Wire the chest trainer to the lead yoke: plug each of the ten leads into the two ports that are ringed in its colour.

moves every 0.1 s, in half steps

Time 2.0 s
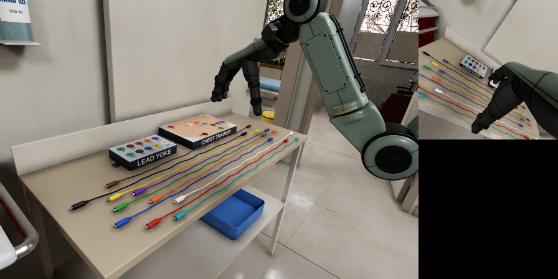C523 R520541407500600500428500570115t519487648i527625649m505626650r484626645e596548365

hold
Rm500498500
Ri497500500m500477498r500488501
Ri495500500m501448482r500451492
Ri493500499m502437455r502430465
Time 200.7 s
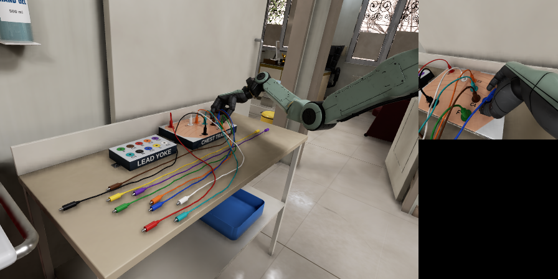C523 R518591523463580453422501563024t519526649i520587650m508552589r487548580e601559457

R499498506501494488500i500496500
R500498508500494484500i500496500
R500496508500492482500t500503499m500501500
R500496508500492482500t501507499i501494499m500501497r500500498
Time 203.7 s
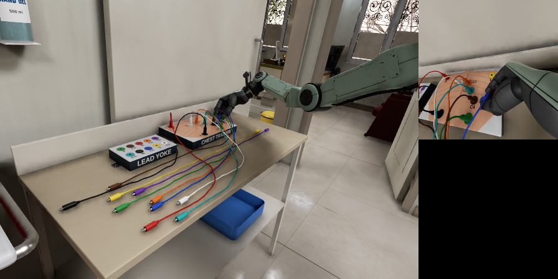C523 R520590527461563433431529567009t519536649i521576650m508552589r486549580e599545468

R500500500
hold
hold
R502502502t500503500i500498500
Rt500505500i500497500
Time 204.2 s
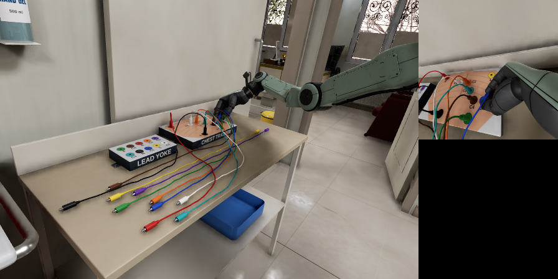C523 R520590528461563433431529567009t519536649i521576650m508552589r486549580e599545468

R502502502i500497500
Rt500504500i500496500
Rt500504500i500496500
Rt500504500i500496500
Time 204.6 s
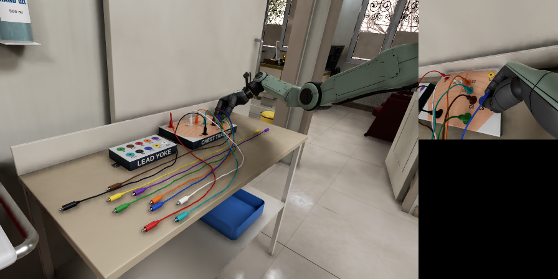C523 R520591528461563433431529567001t520542649i521571650m508552589r486549580e599545469

Rt500501500i500499500
Rt500505498i501495498m500500499r500500498
Rt501510497i502490497m500500496r500500496
hold
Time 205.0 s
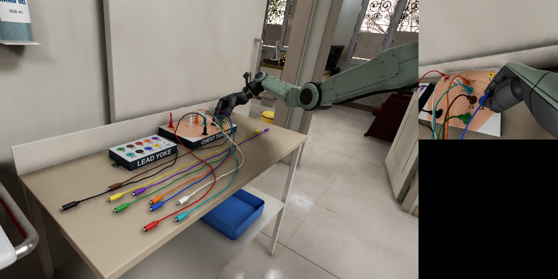C523 R520591528461563433431529567000t520543649i522570650m508553587r486549577e599545469

Rm500500496r500500496
Rm500500496r500500497
Rt501511497i501490497m500500496r500500497
R498496500502498500500t501514496i502487496m500500496r500501497
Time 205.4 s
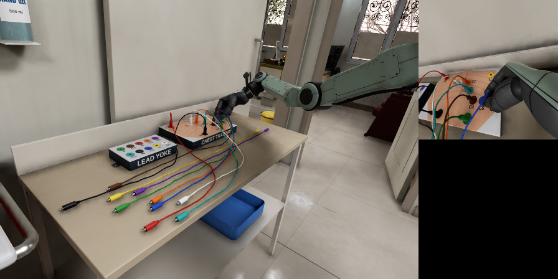C523 R520591528461563433431529567000t520543649i522570650m508553582r486549574e599545469

R498492498506498499500i502486495m500500496r500501497
R499488496513496499500t501514495r500501497
R499488494517494496500m500500497r500501497
R497482493528490494500
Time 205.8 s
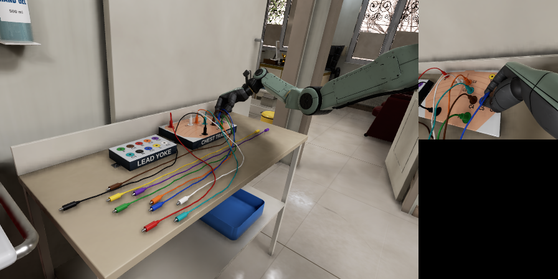C523 R520589527464570438430524567000t519543648i522570650m508553578r486550570e599548466

R498482489538488494500m500501498r500501498
R499484487543488493500
R499488487543488493500
R498492489536492496500
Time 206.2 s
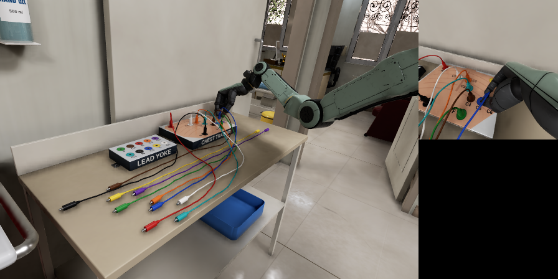C523 R520586526474589463424505565000t519543648i522569650m508554576r486551568e598557458

R498498489528494496500
R499500494519496496500
R501500496513498499500
hold
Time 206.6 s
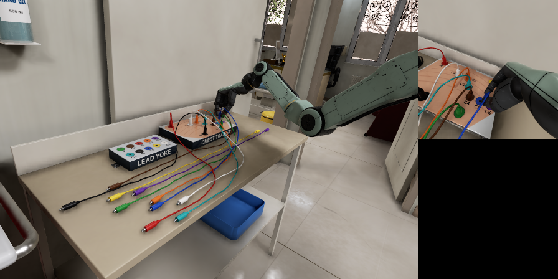C523 R520586525476594475423497564000t519543648i522569650m508554576r486551568e598563452

R500500500502500500500
hold
hold
hold
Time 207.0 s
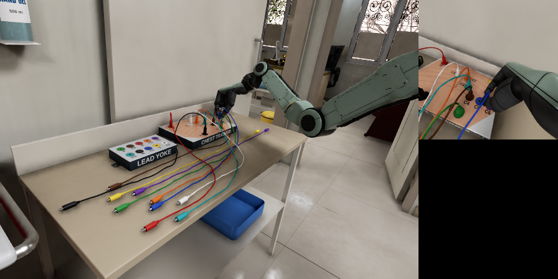C523 R520586525476594476423497564000t519543648i522569650m508554576r486551568e598563452

R494502490508500492500t502516495i502485495m500500499
R488504483513500487500t502518494i503483494
R488506483510500490500
R492506490
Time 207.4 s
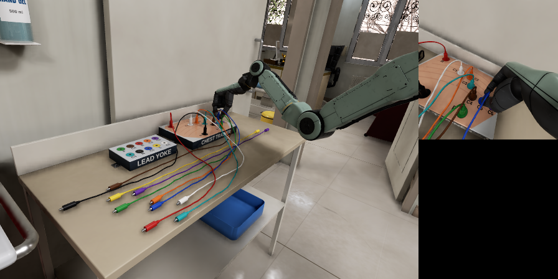C523 R518587522482597482423497563000t519544648i522569650m508554576r486551568e596564449

R497508497
R500508500
R500508500
R500508500
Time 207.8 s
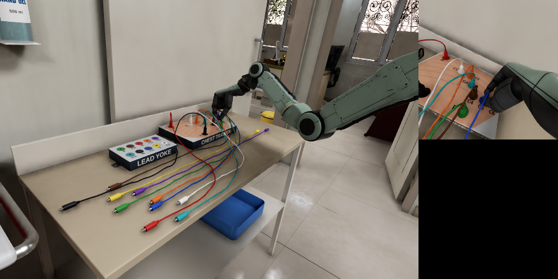C523 R518589522482597482423497563000t519544648i522569650m508554576r486551568e596565448

R500508498
R500510498
R500510500
hold
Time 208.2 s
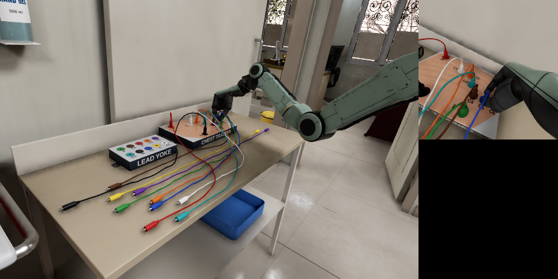C523 R518589522482597483423497563000t519544648i522570650m508554576r486551568e596565448

hold
hold
hold
hold
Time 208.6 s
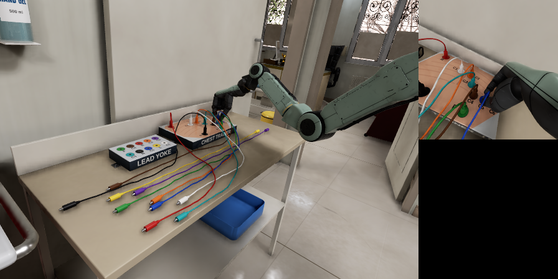C523 R518589522482597483423497563000t519544648i522570650m508554576r486551568e596565448

R500508498t503521493i503480492
R500510498t503523492i503477491
R500512498t503524491
R500514498
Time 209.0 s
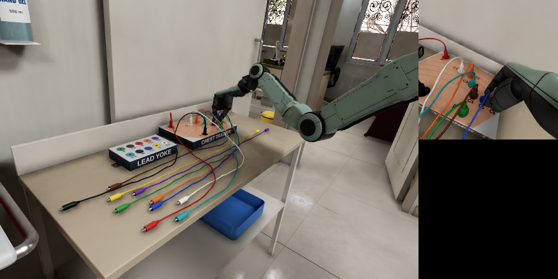C523 R518590522482597483423497563000t519544648i521570650m508554575r486551568e597565448

hold
hold
R502514500t504526490i505474489
R502516498t504529488i506472487
R502516498i506471487
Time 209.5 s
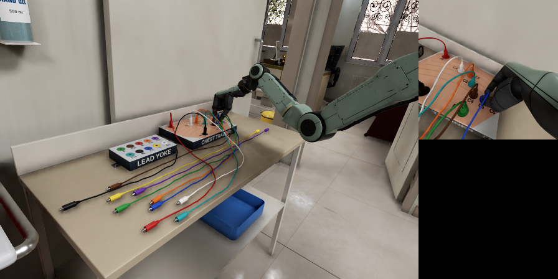C523 R518590522482597483423497563000t519544648i521570650m508554575r486551568e597566448

R502516498
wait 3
R502514498t505534484i507466483
Rt505535484i507465483
R502516498t505536483i507465482
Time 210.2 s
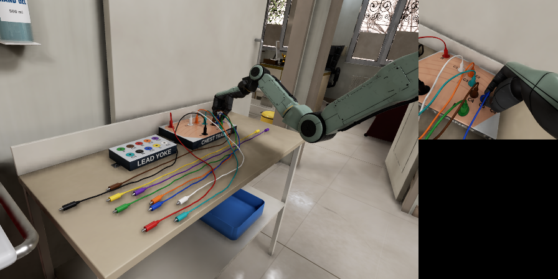C523 R518591522482597483423496563000t519545648i522569650m508554575r486551568e597566448

R502518498
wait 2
R500520498
R498522498
R497522495
